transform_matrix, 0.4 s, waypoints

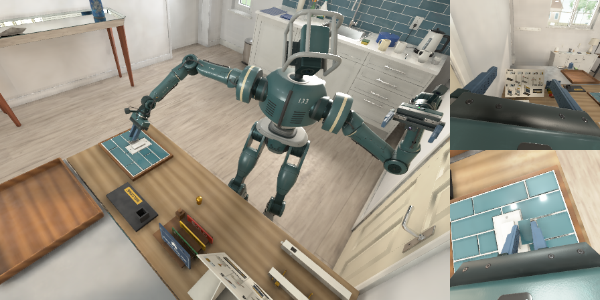R 403 -699 59, 56 -18 -81, -33 -95 -1, 25. L 323 380 548, 95 -32 -7, -33 -93 -18, 110. Base. Camera 1057 99 936, -66 -26 -70, -45 89 9
right matrix: 0.766 -0.325 0.555 0.403 -0.267 -0.946 -0.185 -0.699 0.585 -0.007 -0.811 0.059; gripper: 0.025
left matrix: 0.007 -0.325 0.946 0.323 -0.193 -0.928 -0.318 0.380 0.981 -0.181 -0.070 0.548; gripper: 0.110
base: 0.000 0.000 0.000

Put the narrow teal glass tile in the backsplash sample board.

right matrix: 0.774 -0.275 0.570 0.399 -0.224 -0.961 -0.159 -0.708 0.592 -0.005 -0.806 0.049; gripper: 0.016
left matrix: 0.007 -0.325 0.946 0.323 -0.193 -0.928 -0.317 0.380 0.981 -0.181 -0.070 0.548
